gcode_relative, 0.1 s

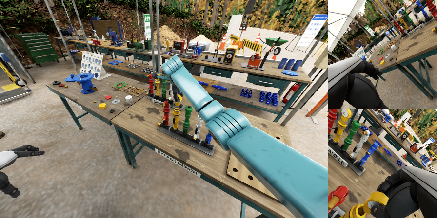R 667 -163 269, 0 0 -100, 76 -64 0, 17, tips 15 30 124, 24 62 126, 6 62 125. L 373 389 229, 26 -2 -97, -96 10 -26, 96, tips 15 12 123, 21 -106 124, 4 -106 125. Base. Head -8 38. Camera 134 -12 620, 78 -11 -61, -14 -99 0

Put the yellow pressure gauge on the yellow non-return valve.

T1 G91 G1 X0.1 Y0.7 Z-5.4 A0.0 B0.0 C0.0 S2.4
